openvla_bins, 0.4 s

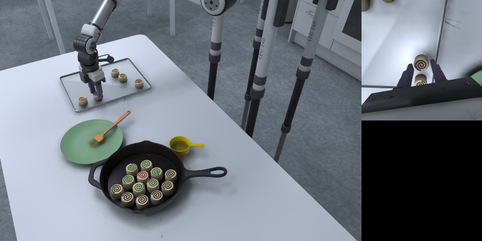R -348 -113 1298, 0 73 68, 71 48 -52, 43. Base. Camera 1590, 0 -73 -68

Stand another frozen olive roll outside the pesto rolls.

128 131 131 128 128 128 100 128 128 128
